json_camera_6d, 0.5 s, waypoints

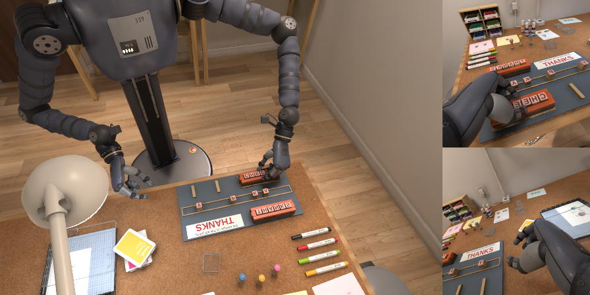R -235 133 762, 80 49 35, -21 77 -60, 15, tips 15 26 124, 15 67 125, 6 43 74, -10 40 66, -21 39 60. L 151 93 885, -49 63 60, -24 -76 60, 10, tips 20 -29 124, 15 -66 126, 6 -43 74, -10 -40 66, -22 -39 60. Base. Camera 811, 0 -61 -79
{"right": {"position": [-0.235, 0.133, 0.762], "rotation": [0.564, -0.406, -0.719, -0.210, 0.771, -0.601], "gripper": 0.015, "thumb": [0.015, 0.026, 0.124], "index": [0.015, 0.067, 0.125], "middle": [0.006, 0.043, 0.074], "ring": [-0.010, 0.040, 0.066], "little": [-0.021, 0.039, 0.060]}, "left": {"position": [0.151, 0.093, 0.885], "rotation": [-0.836, -0.148, -0.528, -0.243, -0.763, 0.599], "gripper": 0.010, "thumb": [0.020, -0.029, 0.124], "index": [0.015, -0.066, 0.126], "middle": [0.006, -0.043, 0.074], "ring": [-0.010, -0.040, 0.066], "little": [-0.022, -0.039, 0.060]}, "base": [0.000, 0.000, 0.000]}

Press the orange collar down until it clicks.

{"right": {"position": [-0.234, 0.135, 0.761], "rotation": [0.566, -0.404, -0.719, -0.210, 0.773, -0.599], "gripper": 0.014, "thumb": [0.015, 0.026, 0.124], "index": [0.015, 0.068, 0.125], "middle": [0.006, 0.043, 0.074], "ring": [-0.010, 0.040, 0.066], "little": [-0.021, 0.040, 0.059]}, "left": {"position": [0.147, 0.090, 0.884], "rotation": [-0.839, -0.147, -0.523, -0.238, -0.765, 0.598], "gripper": 0.035, "thumb": [0.004, -0.006, 0.123], "index": [0.015, -0.078, 0.125], "middle": [0.006, -0.043, 0.075], "ring": [-0.010, -0.040, 0.066], "little": [-0.021, -0.039, 0.059]}, "base": [0.000, 0.000, -0.001]}
